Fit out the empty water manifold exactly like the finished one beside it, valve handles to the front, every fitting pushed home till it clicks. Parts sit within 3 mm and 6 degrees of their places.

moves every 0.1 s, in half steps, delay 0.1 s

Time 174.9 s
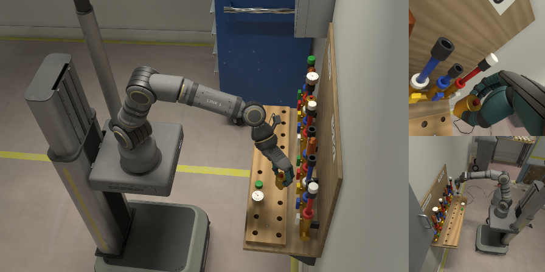C549 R539766443504600495557493418027t513518604i520557605m506558605e444712482

R595430486
R583452484
R560484489
R537508493
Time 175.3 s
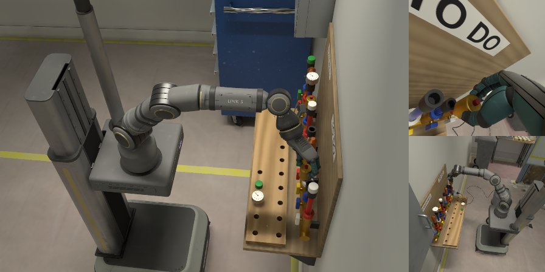C549 R554757441503600495557494418027t513518604i520557605m506558605e458722477

R517514496
R506508497
hold
hold
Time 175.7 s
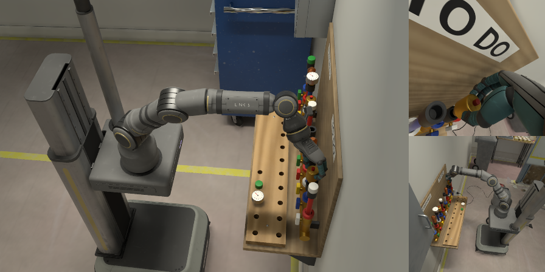C549 R556759440504600494557493418027t513518604i520557605m506558605e460724476

hold
R498500498502500498500
R499504496504500497500
R499510496
R500516498t502514497
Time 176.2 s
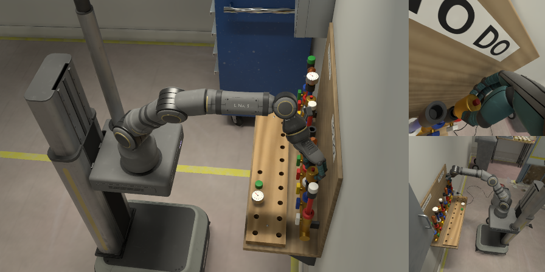C549 R556760440506600496557494418027t513518604i520557605m506558605e459723476

R500522500
R500526500
R500526500
R500524500
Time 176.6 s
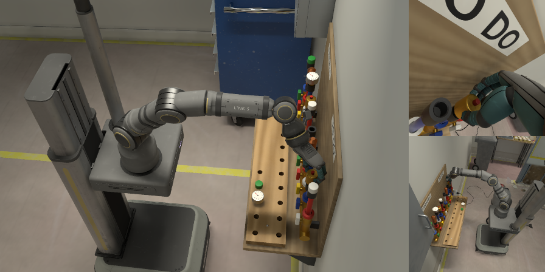C549 R556764440506600496557494418027t513518604i520557605m506558605e459723476

R500516500
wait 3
Rt501507499i499496499m500497499
R500500498t499500500i500499500m500499500
R500498498t500499500i500501500m500501500
R500494498t500499500i500502500m500502500
